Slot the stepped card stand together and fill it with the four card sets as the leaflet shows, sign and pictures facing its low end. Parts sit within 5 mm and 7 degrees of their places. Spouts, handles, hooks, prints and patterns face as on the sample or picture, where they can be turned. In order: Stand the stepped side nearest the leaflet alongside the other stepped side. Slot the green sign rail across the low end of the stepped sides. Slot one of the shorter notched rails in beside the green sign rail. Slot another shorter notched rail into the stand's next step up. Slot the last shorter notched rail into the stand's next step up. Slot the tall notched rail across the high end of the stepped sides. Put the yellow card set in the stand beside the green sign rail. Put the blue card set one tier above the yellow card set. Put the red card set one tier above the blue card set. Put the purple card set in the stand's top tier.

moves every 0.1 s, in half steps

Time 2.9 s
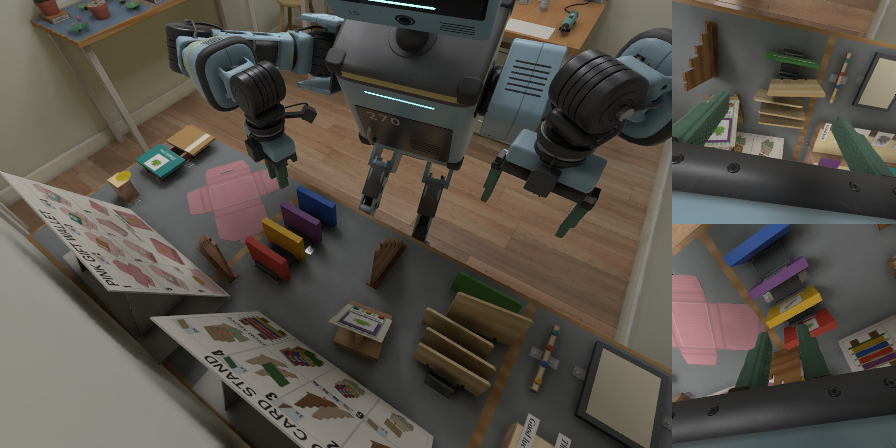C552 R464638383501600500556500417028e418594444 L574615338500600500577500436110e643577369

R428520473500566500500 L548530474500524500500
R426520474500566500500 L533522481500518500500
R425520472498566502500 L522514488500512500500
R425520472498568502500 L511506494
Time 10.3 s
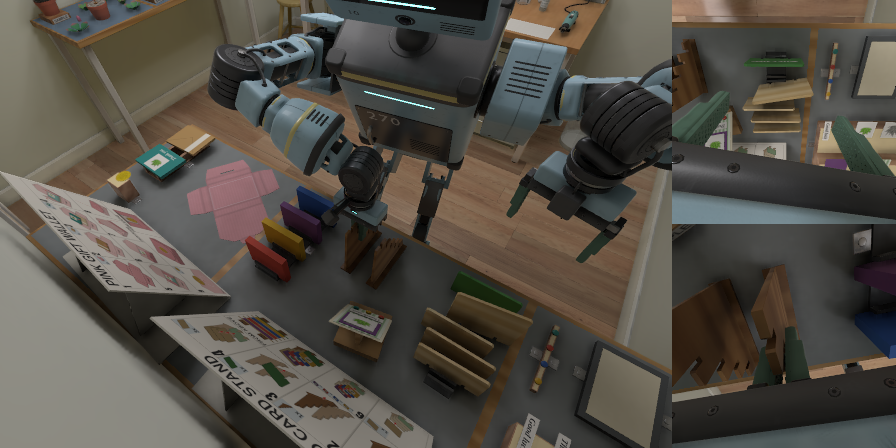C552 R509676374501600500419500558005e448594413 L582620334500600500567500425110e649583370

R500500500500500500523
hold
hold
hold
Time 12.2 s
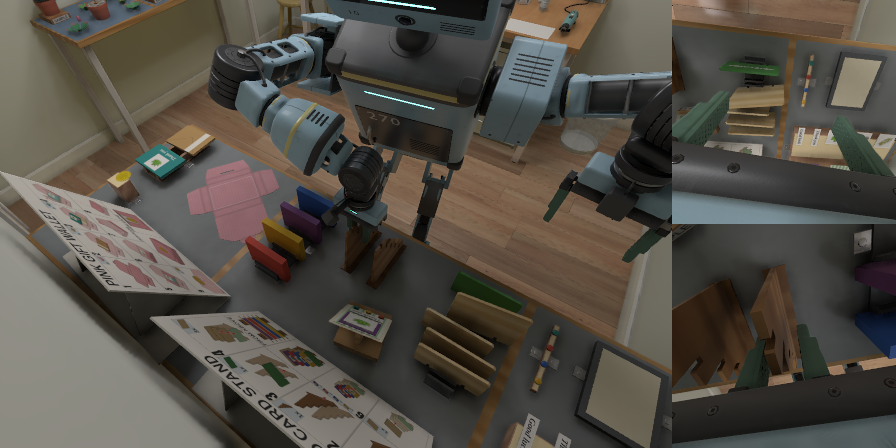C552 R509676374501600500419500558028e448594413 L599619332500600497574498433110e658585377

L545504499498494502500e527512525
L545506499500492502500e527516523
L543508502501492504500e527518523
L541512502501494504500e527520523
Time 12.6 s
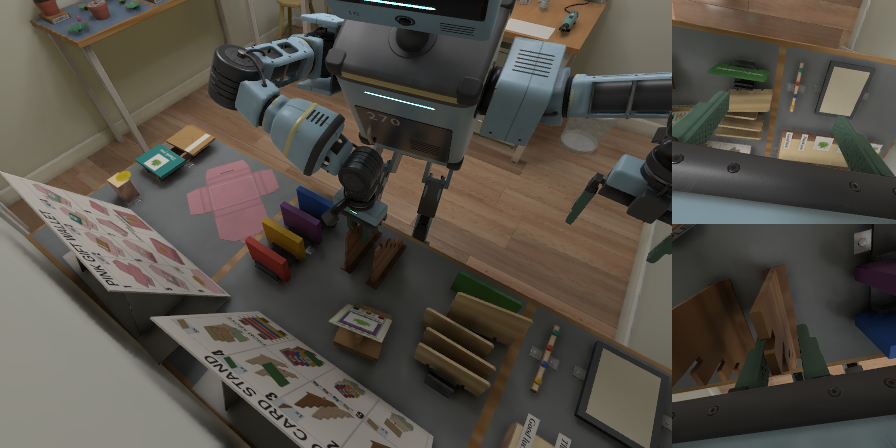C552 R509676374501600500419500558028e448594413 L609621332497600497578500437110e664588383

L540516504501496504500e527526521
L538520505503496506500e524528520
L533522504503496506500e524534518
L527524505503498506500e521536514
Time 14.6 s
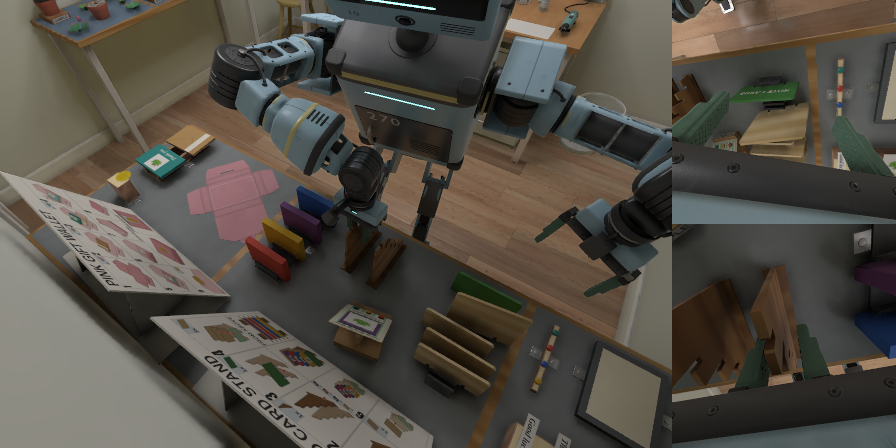C552 R509675374501600500419500558028e448594413 L600645334481598510550519415110e665622375

L461500499495518497500e476498472
L464498501495518495500e479494476
L465496501495518495500e477490476
L467496500495516495500e475492474
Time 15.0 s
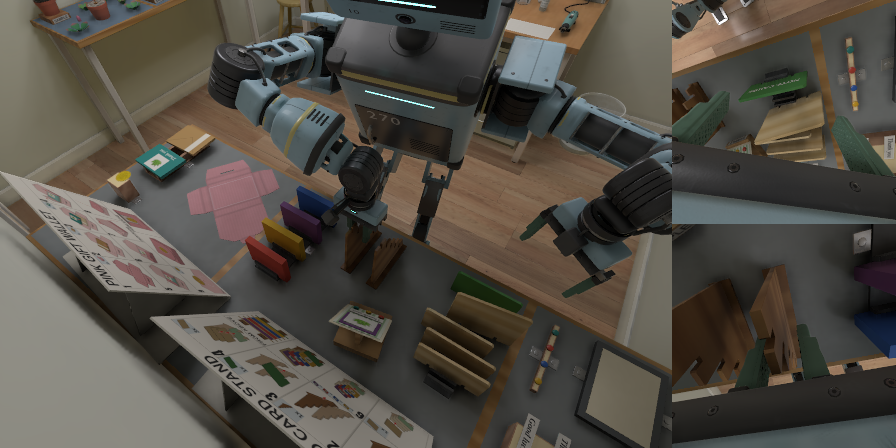C552 R509675374501600500419500558028e448593413 L592644334486599509538514409110e660621369

L471494500495516495500e477486478
L474492501495514493500e478482480
L476490501493512493500e482484483
L480494500495512493500e483484485
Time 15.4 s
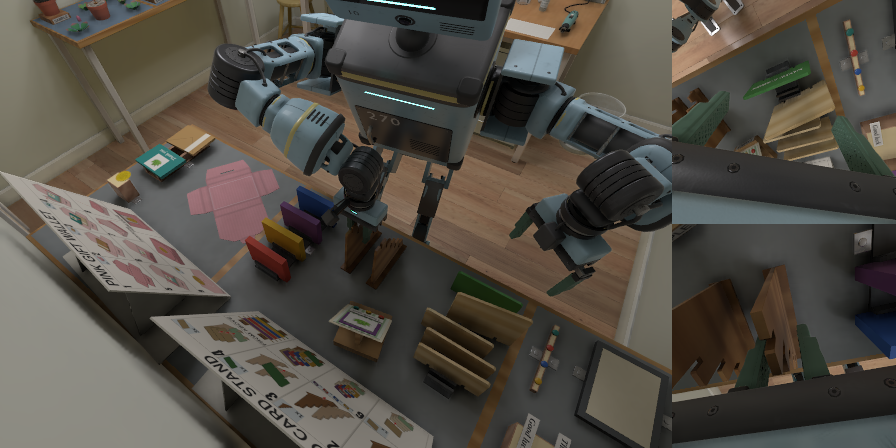C552 R509676374501600500419500558028e448594413 L587643334492600506529508404110e655617364

L484492501495512493500e481484485
L486490501495510495500e488484490
L488494500495508495500e486484491
L490492500495506495500e486484491
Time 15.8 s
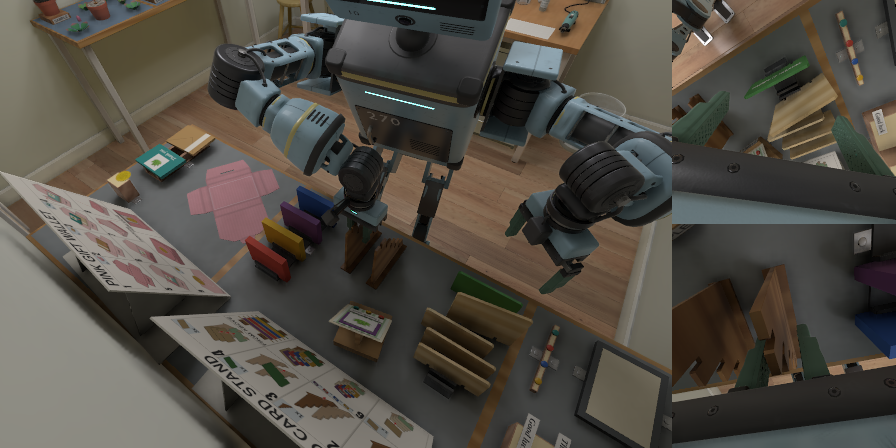C552 R509675374501600500419500558028e448594413 L583641334497600502522503402110e651614362

L492494500497506494500e493486493
L494496499497504496500e493490495
L496496499498504498500e495494495
L496498501e495496497
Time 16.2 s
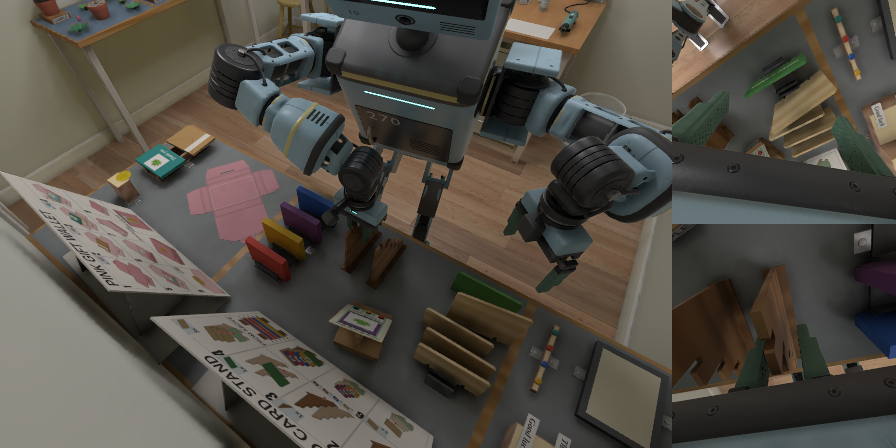C552 R509676374501600500419500558028e448593413 L582640334499600500518500402110e650612361

L498500500500502498500e497498496
Le500498498
hold
hold
hold
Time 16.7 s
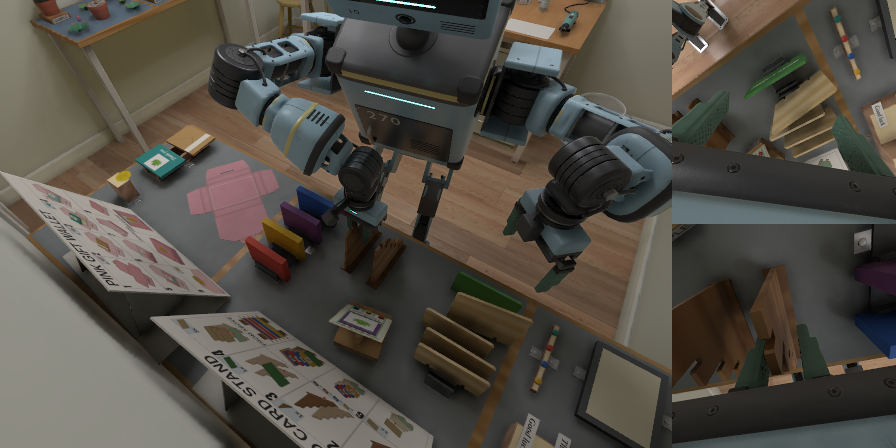C552 R509676374501600500419500558028e448593413 L582640334500600500518500402110e649611360

R500486500 L500504500500504500460
R500468500 L500512500500508500460
R500440500 L500522502500516500460
R498418500 L500530502500524500460
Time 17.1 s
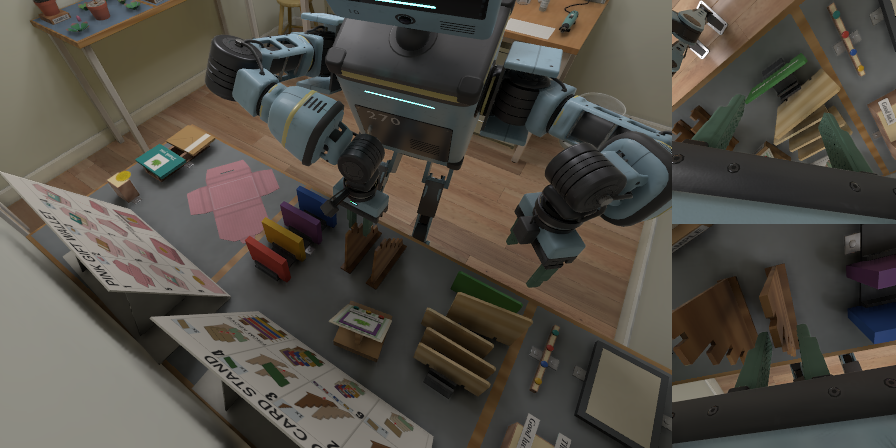C552 R509666374501600500419501558028e448590415 L582644334500600500508500400072e650612361

R493406505 L498536502500530500460
R484408511 L498540500500532500460
R458420527500504500500 L498542500498532502471
R434436539502508500500 L498542502498532500500
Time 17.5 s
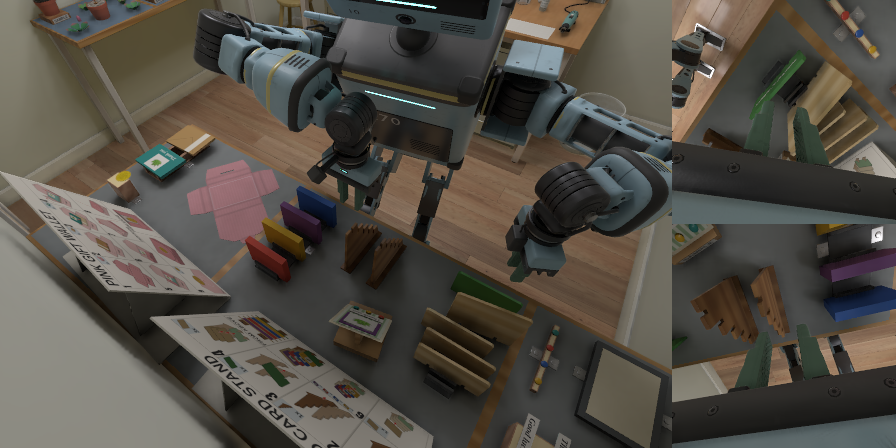C552 R502647378501600500420501560028e443581423 L582653335500600500484500401022e651615362

R420454548502510500500e441476571 L498540502500534500500
R413468554500512502500 L498542502500534500500e507508505
R411474556500512502500 L500542502500534500500
R411476554500510500500e428526577 L498540500500532500500
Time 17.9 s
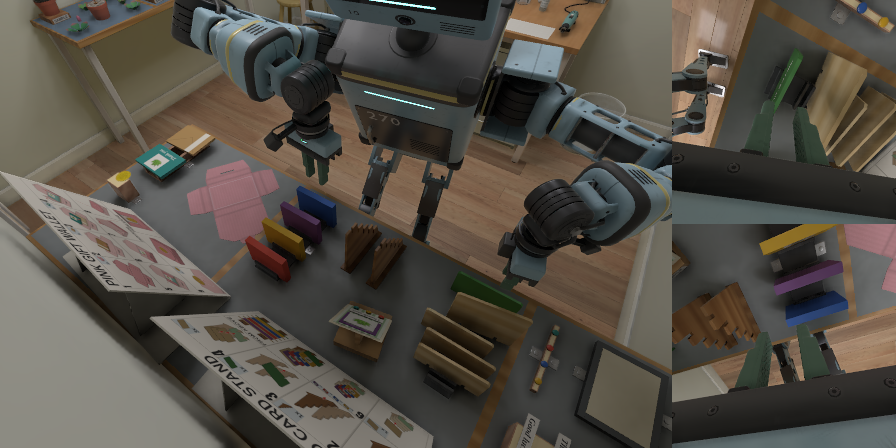C552 R483639390501600500425501566028e428577440 L582662335500600500459500409022e652618362

R409478555500510500500e432536579 L498538500500530500500
R409480555502510502500e445524584 L498534502500526500500
R411478554502510502500e451528585 L500524502500518500500
R411478554500512502500e455540582 L502514500500512500500
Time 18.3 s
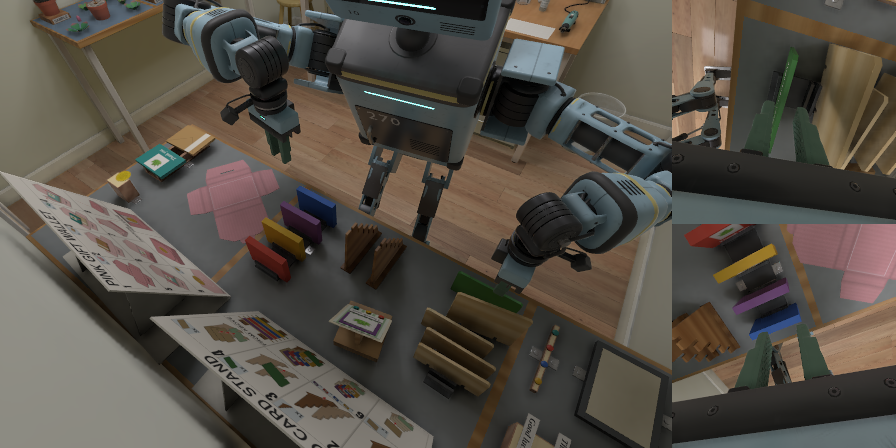C552 R463634402501600500431501572028e415585459 L581668335500600500443500418022e653620363

R411478554500512502500 L500506500
R411478554502512500500
R411478554502510500500 L500500500
R411478554500510502500
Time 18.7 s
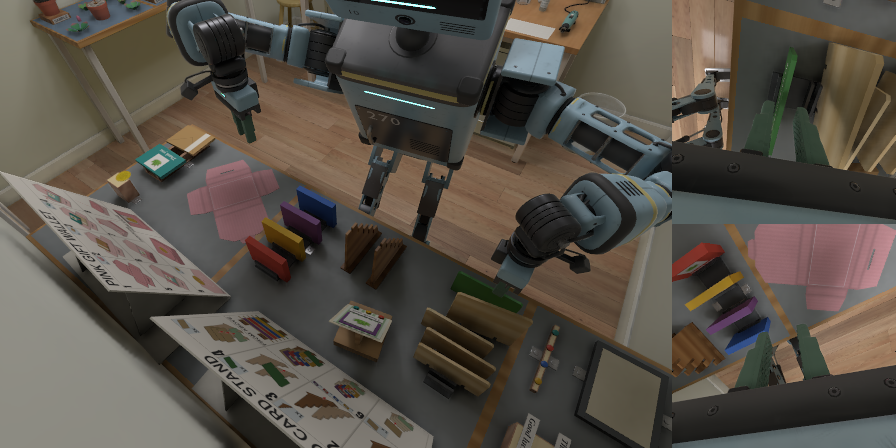C552 R443630414501600500437500578028e408593478 L581669335500600500442500418022e653620363

R411476554500510502500
R411476554500510502500
R418480551500510502500
R425482545500510500500
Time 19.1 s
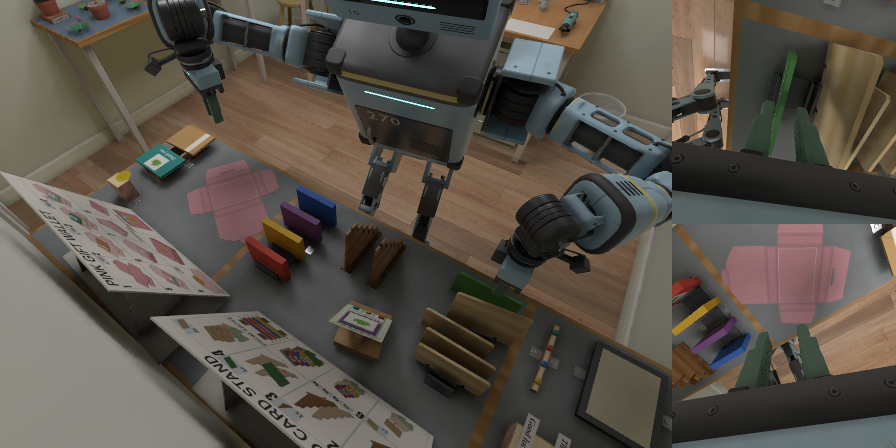C552 R424625426500600500443501582028e406600493 L581669335500600500442500418022e653620363

R445486533502508500500
R465490521
R483494507500502502500
hold
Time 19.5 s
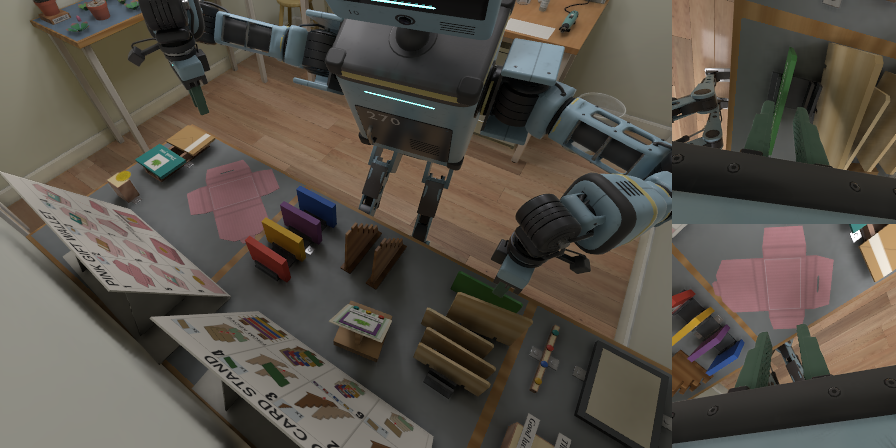C552 R418623430500600500446500584028e406603498 L581669335500600500443500418022e653620363

hold
L500508500
L500520502
L500534502
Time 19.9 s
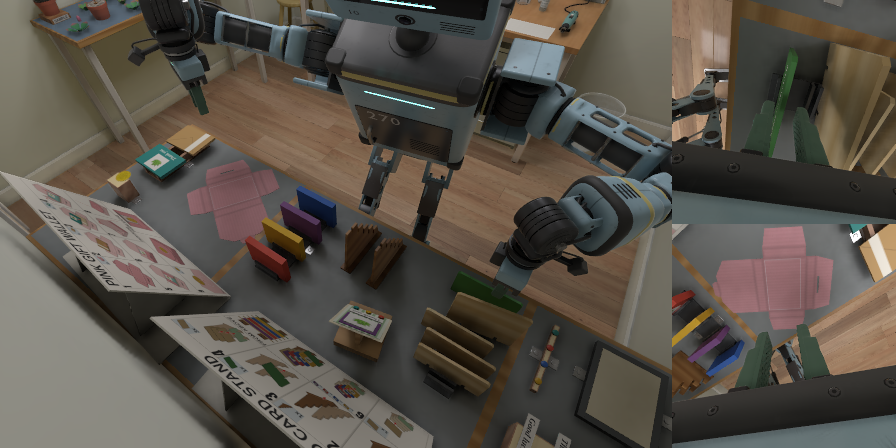C552 R418623430500600500446500584028e406603497 L581672336500600500442500418022e653621363

L500542502
L500536500498500500500
L500524500
L500510500
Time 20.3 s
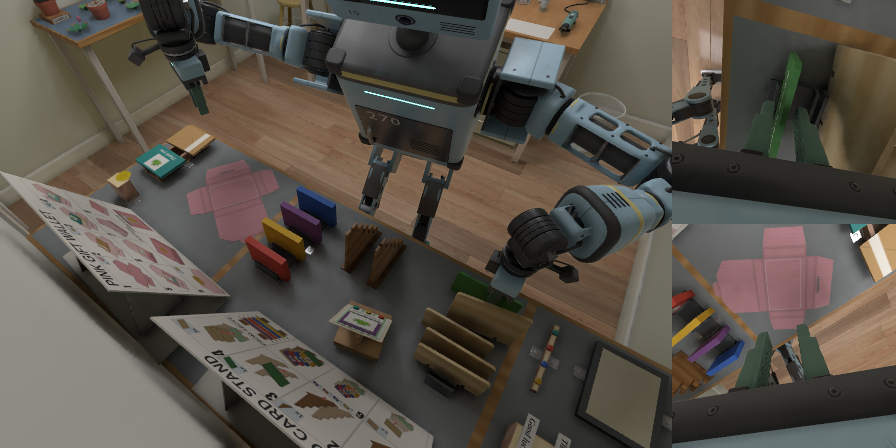C552 R418623430500600500446500584028e406603497 L582679336500600499442499418022e653623363

hold
hold
L500500500500500500478
hold
hold
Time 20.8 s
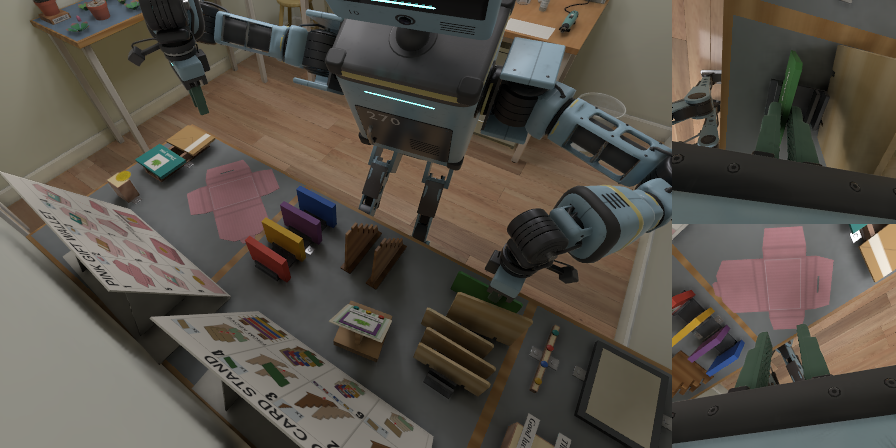C552 R418623430500600500446500584028e406603497 L582679336500600499442499418005e653623363

hold
hold
hold
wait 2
L500486500
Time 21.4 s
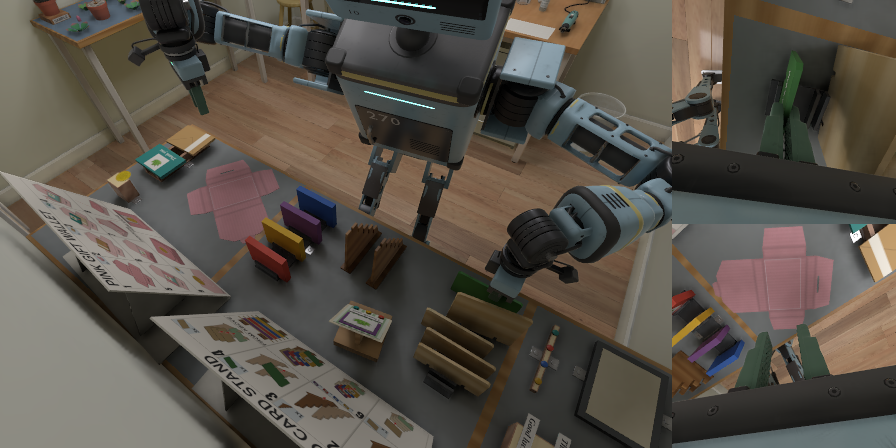C552 R418623430500600500446500584028e406603497 L582678336500600499442500418004e653623363

L498468500
L493446505
L483432516
L460436536
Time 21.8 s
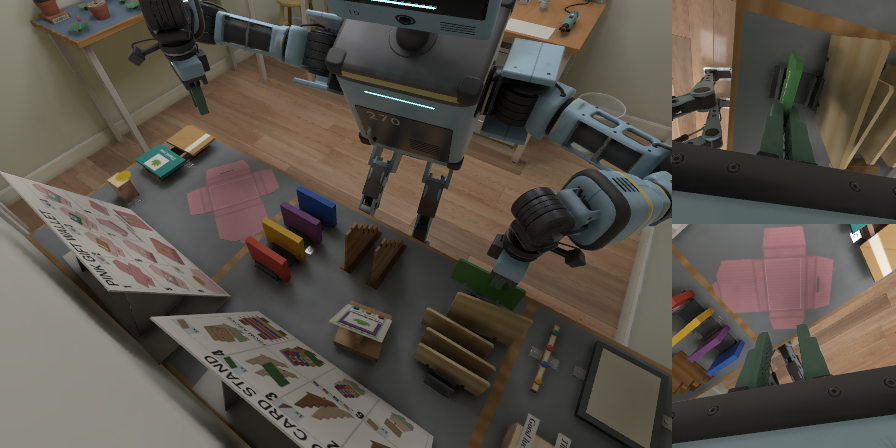C552 R418623430500600500446500584028e406603497 L578666338500600499443499418004e652621362

L439450555500500498500e453478467
L427468565
L422480570500498498500
L421488573500498498500
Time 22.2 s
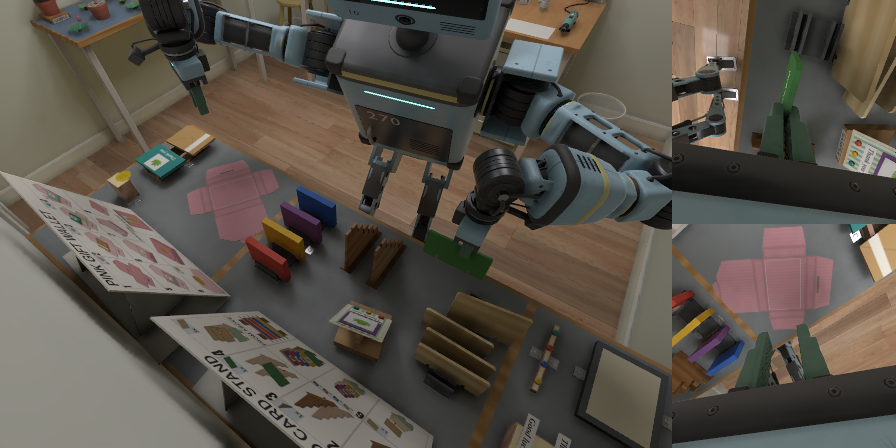C552 R418623430500600500446500584028e406603497 L562659353501600498443499418004e639617354

L422492572
L420492571e404484468
L420492571500500498500
L420498571
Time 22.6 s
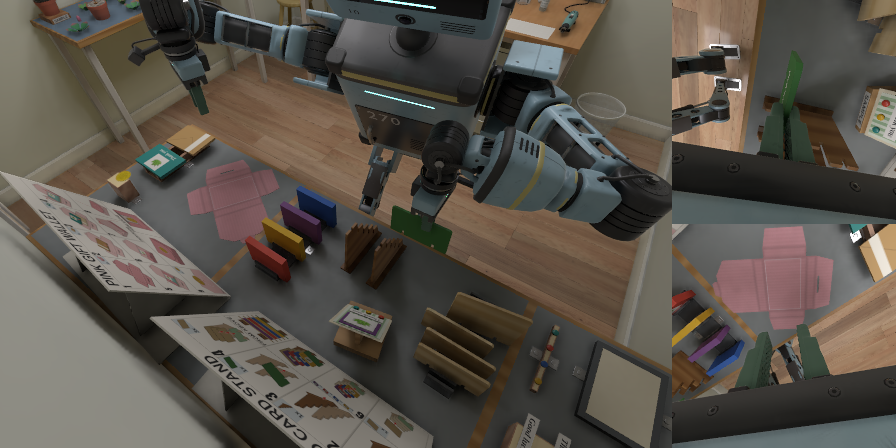C552 R418623430500600500446500584028e406603497 L544658369503600498443500418004e617614346

L424510568
L434528558500500500500
L448542547
L470542526
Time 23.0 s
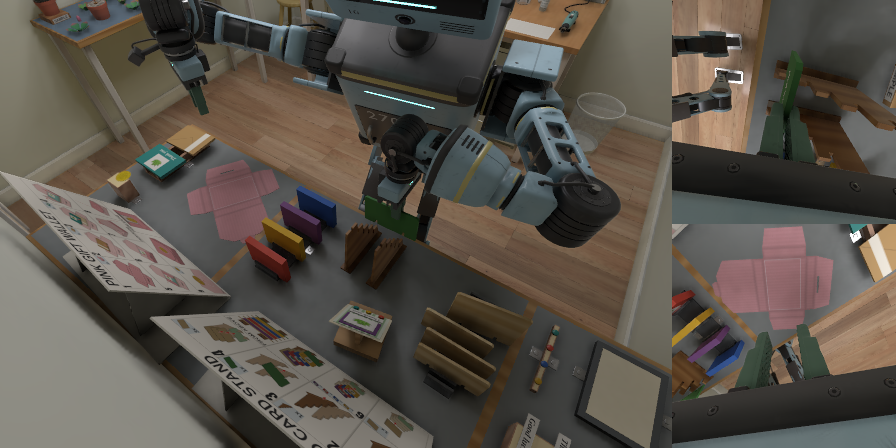C552 R418623430500600500446500584028e406603497 L530664381503600498443500418004e596617345

L489534508e490512500
L500520502
hold
L500500500
hold
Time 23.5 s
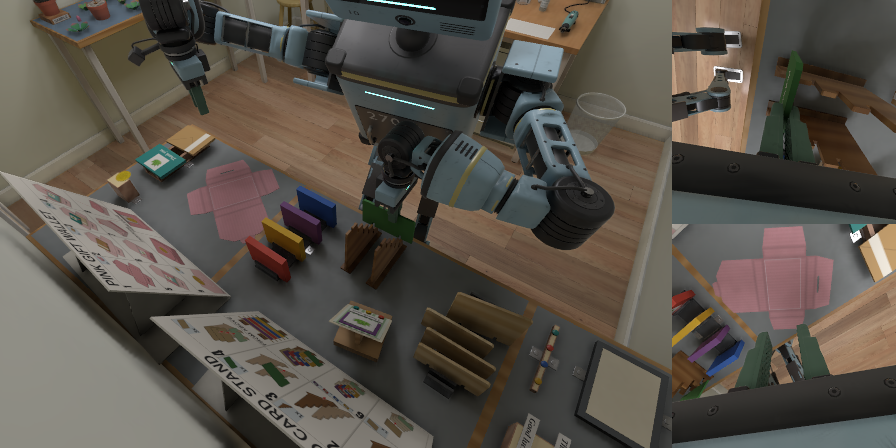C552 R418623430500600500446500584028e406603497 L530668381503600498443499418004e595618345

L500502498
L499504494
L496508491
L494510491500502500500
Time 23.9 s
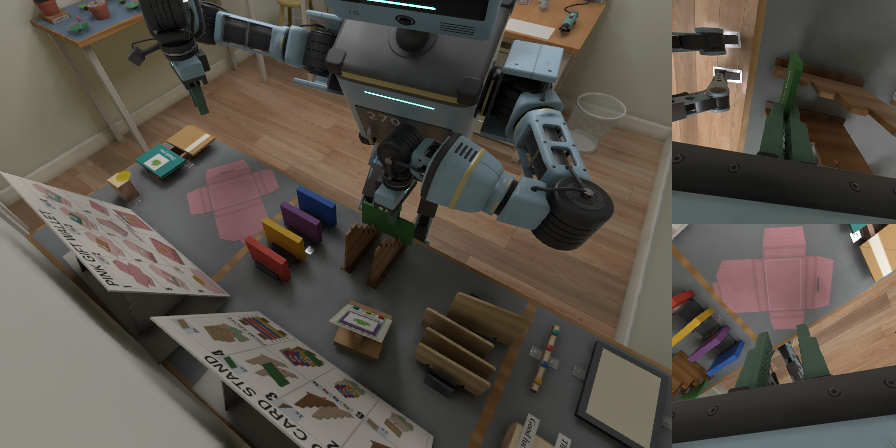C552 R418623430500600500446500584028e406603497 L529669380503600498443500418004e595619345

L496510493
L497510496
L500512498
L500512500
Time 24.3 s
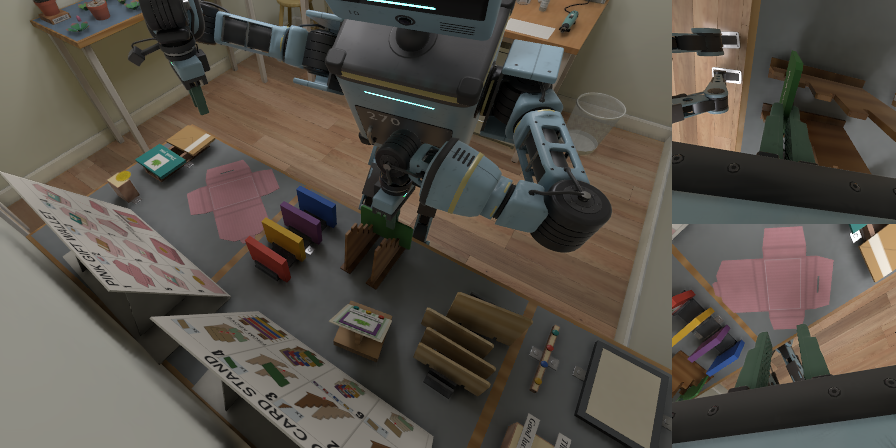C552 R418623430500600500446500584028e406603497 L529671379503600498442500418004e595620345

L500514500
L500516500
L500518500
L500518500
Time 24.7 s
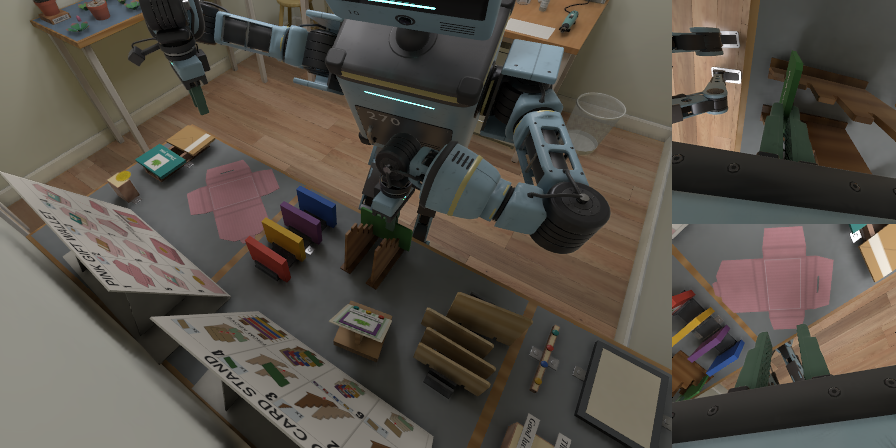C552 R418623430500600500446500584028e406603497 L529674379503600498443500418004e595622345

L500518500
L500518500
L500522500
hold
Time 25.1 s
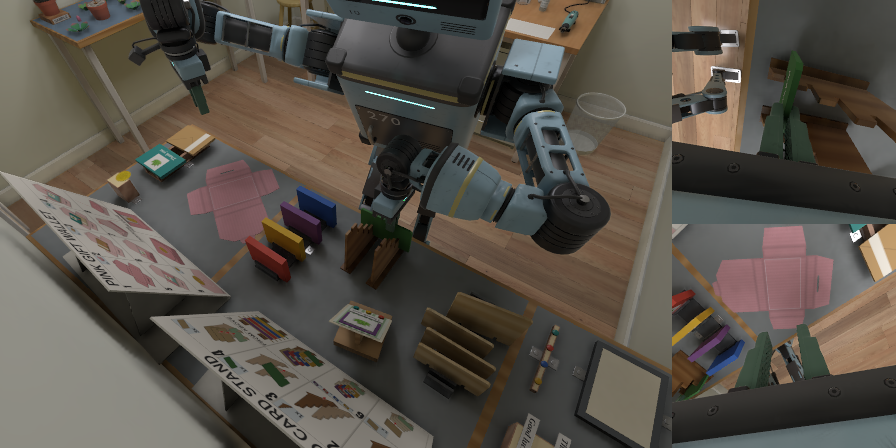C552 R418623430500600500446500584028e406603497 L529674379502600498442499418004e596623345

L500522500
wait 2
L500518498500500498500
L500516498500500500500
L499516496
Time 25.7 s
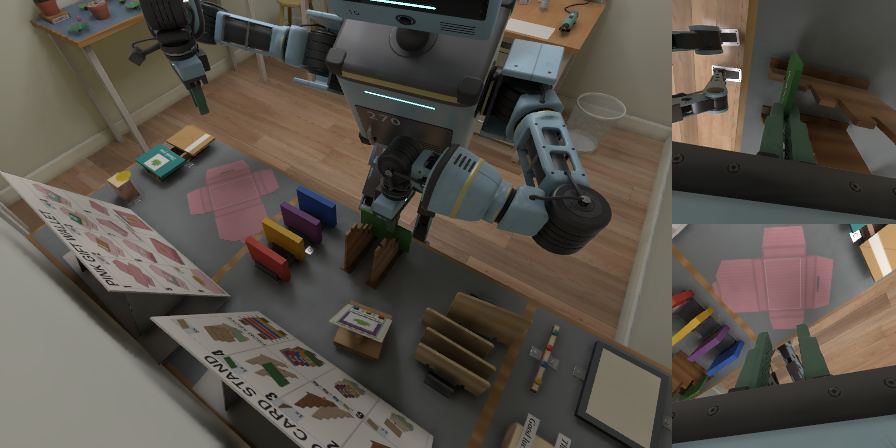C552 R418623430500600500446500584028e406603497 L529674379501600499442500418004e597623345

L501516494
L501518494
L501518494
L499512496
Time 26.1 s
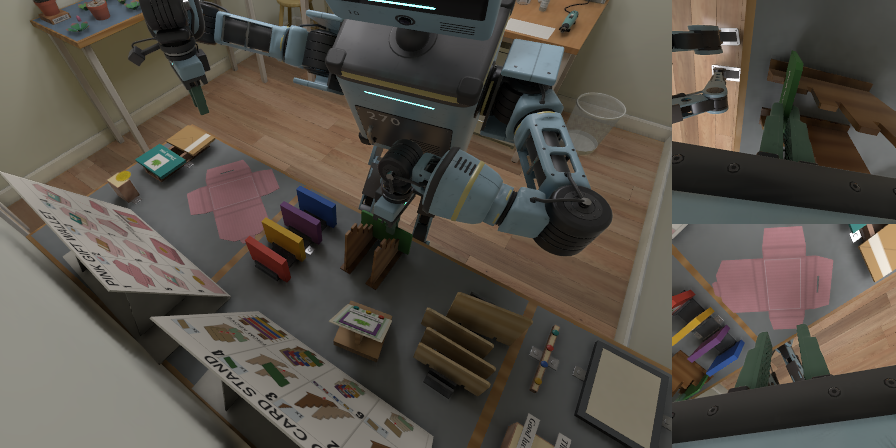C552 R418623430500600500446500584028e406603497 L529676378501600499442500419004e598624345

L500510500
hold
R500502500
L500506500
hold
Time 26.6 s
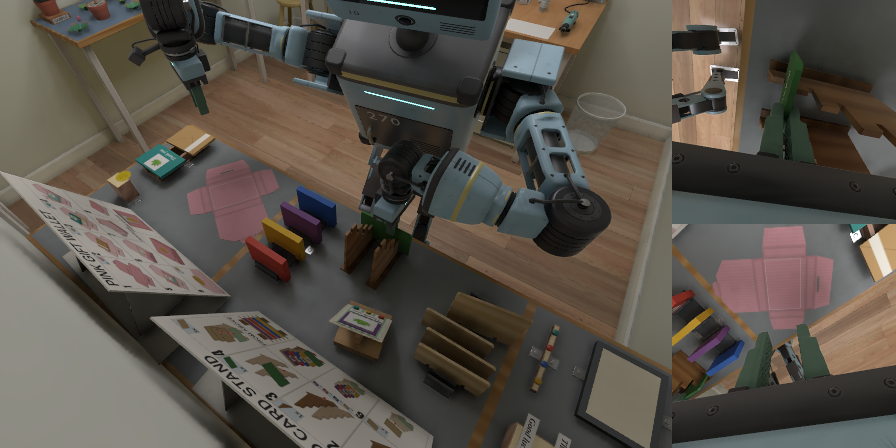C552 R418623430500600500446500584028e406603497 L529677378501600499442499418004e597624345

hold
L500508500
L498512500
L500514498
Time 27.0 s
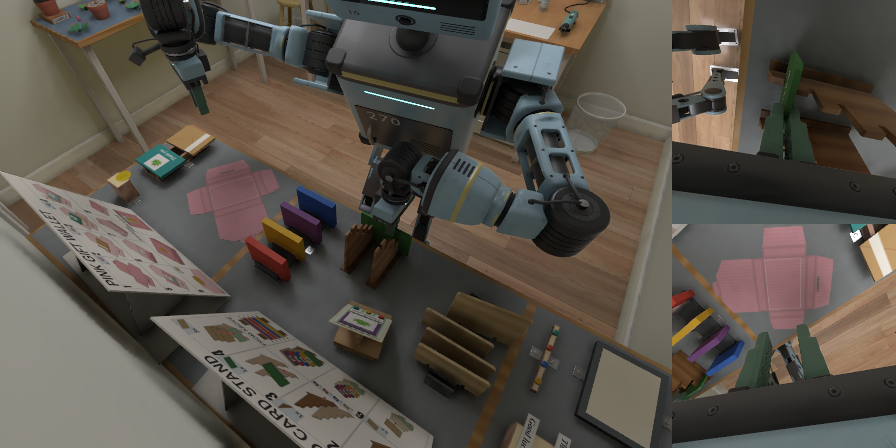C552 R418623430500600500446500584028e406603497 L529677378501600499442499418004e597625345

L500514498500500500500
L500516498500500502500
L500516498
L500520498502500502500
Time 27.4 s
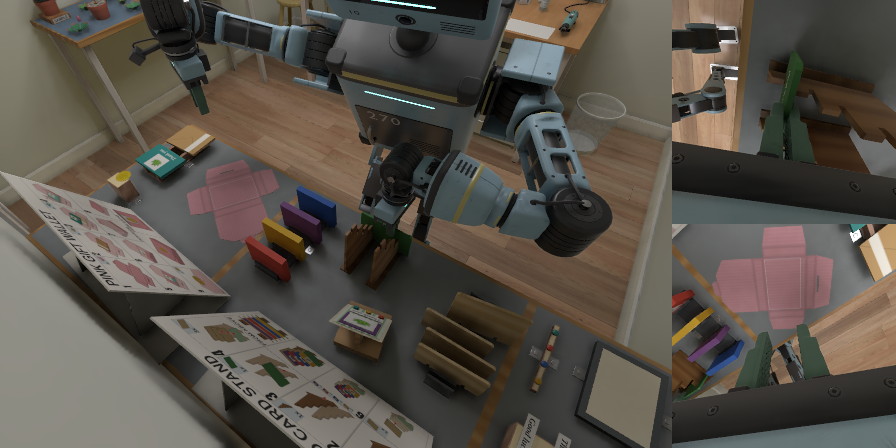C552 R418623430500600500446500584028e406603497 L529678378499600500442499419004e598625345

L502522498
hold
hold
L500510500
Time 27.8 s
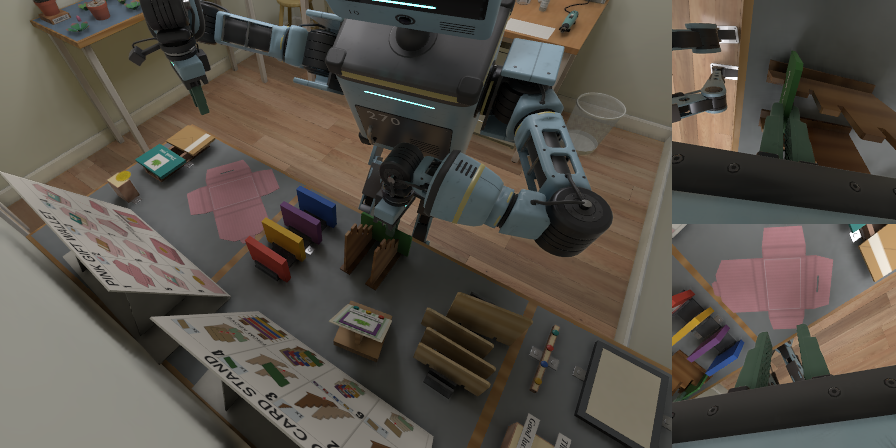C552 R418623430500600500446500584028e406603498 L529678378500600500442499418004e598625345

L500502500500500500518
L500500500
hold
hold
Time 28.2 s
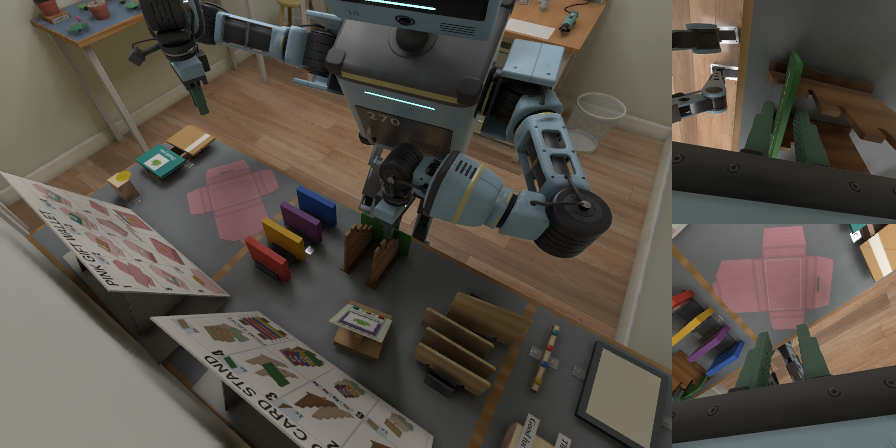C552 R418623430500600500446500584028e406603497 L529678378500600500442500418022e598625345

L500496500
L500486498
L500472498
L503450493
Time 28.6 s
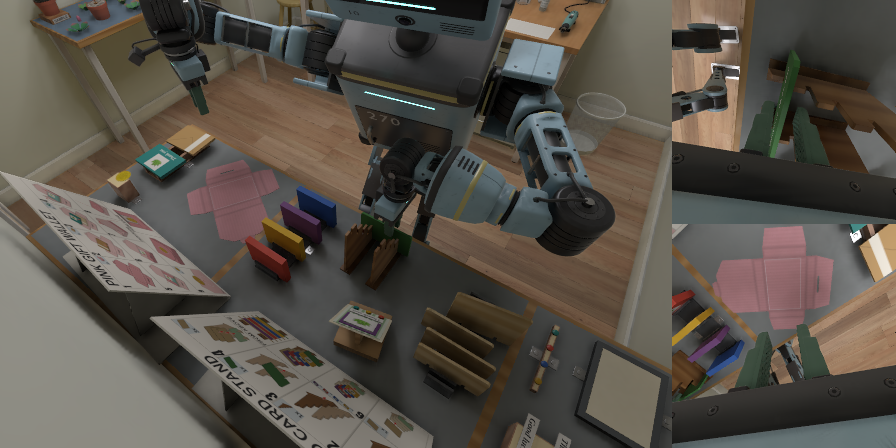C552 R418623430500600500446500584028e406603497 L529673378500600500442499419022e598624345

L509434484
L521434459e536460499
L532444437e555466501
L539460421e564478506
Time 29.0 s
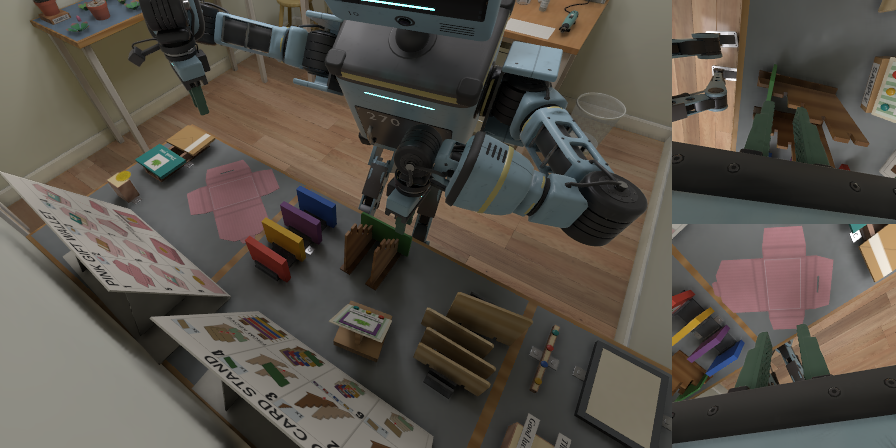C552 R418623430500600500446500584028e406603497 L535659367499600500442499418022e606616345

L542474412500498500500
L543482410
L546486412
L544484412
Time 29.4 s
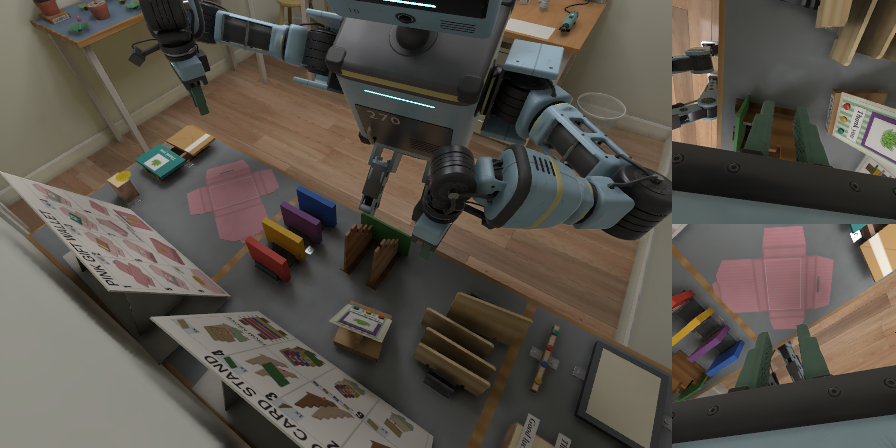C552 R418623430500600500446500584028e406603498 L545655347500600500443500418022e619614347

L543486410
L545490408
L543496410
L542512412500498500500
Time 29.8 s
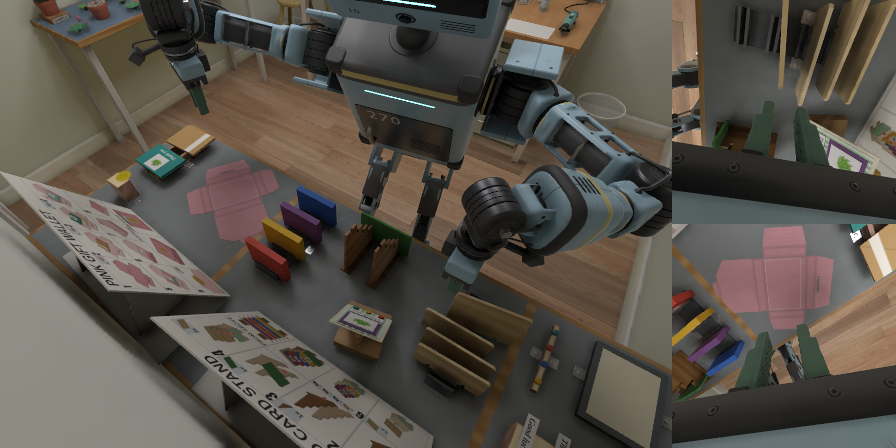C552 R418623430500600500446500584028e406603498 L555654327500600500443500418022e627615349

L541530417e517508505
L530550437e513514504
L519560460e509522502
L508552480
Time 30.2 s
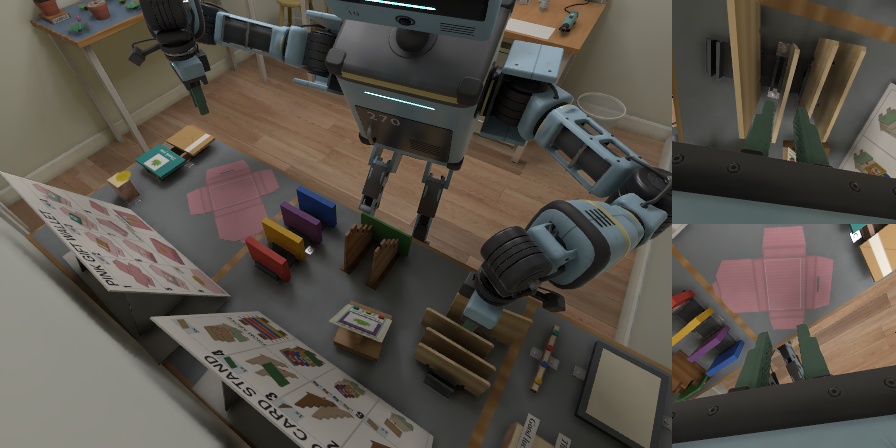C552 R418623430500600500446500584028e406603497 L561665315500600500443501418022e629618349

L503538493
L500518498
hold
hold
L500508500
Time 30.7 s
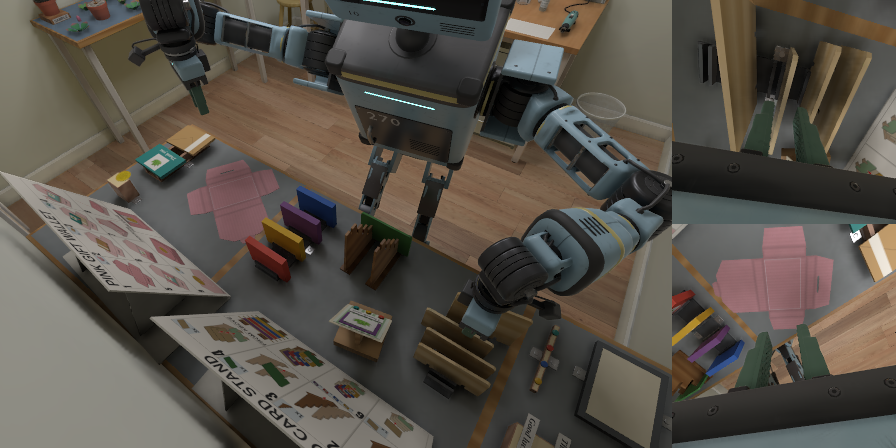C552 R418623430500600500446500584028e406603497 L562669314500600500443500418022e630620350

L500520500
L500536500
L500544500500500498500
L500538500
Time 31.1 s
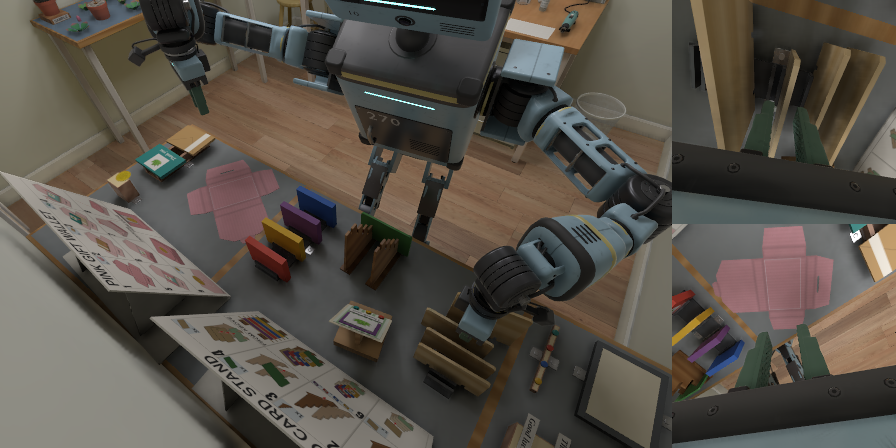C552 R418623430500600500446500584028e406603497 L562676314501600500443500418022e630623350

L500526500
hold
L500504500
hold
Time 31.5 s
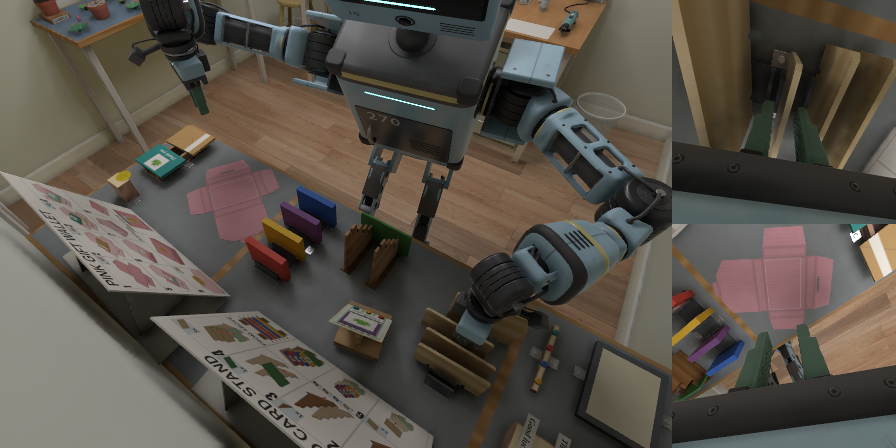C552 R418623430500600500446500584028e406603497 L562679314501600500443500418022e629625350

L500500500500500500478
hold
hold
hold
